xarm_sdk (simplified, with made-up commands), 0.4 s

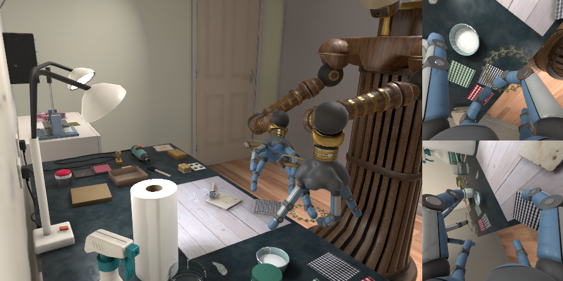R 733 160 127, 53 62 -58, -80 14 -58, 167, tips 0 -93 179, 94 0 179, 0 93 179, -93 0 179. L 796 431 126, 0 0 -100, -18 -98 0, 13, tips 0 15 163, 131 0 170, 0 -17 163, -130 0 170. Camera 1395 972 568, -44 -85 -28, -89 45 2
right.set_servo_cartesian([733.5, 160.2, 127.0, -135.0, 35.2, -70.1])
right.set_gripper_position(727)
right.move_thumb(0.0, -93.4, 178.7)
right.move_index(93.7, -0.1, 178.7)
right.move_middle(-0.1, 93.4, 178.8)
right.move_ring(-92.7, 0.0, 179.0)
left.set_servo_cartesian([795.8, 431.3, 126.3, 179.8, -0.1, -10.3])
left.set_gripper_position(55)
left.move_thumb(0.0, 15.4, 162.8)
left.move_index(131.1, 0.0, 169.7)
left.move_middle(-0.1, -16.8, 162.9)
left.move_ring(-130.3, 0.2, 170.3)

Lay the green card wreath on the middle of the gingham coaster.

right.set_servo_cartesian([733.5, 160.2, 127.0, -134.9, 35.1, -70.0])
right.set_gripper_position(831)
right.move_thumb(0.0, -105.1, 179.7)
right.move_index(137.1, 0.0, 164.3)
right.move_middle(0.0, 108.2, 178.7)
right.move_ring(-136.0, 0.0, 165.1)
left.set_servo_cartesian([795.7, 431.4, 126.3, 179.9, 0.0, -10.3])
left.set_gripper_position(0)
left.move_thumb(0.0, 12.4, 160.7)
left.move_index(132.1, 0.0, 169.2)
left.move_middle(0.0, -10.9, 159.0)
left.move_ring(-132.1, 0.2, 169.5)
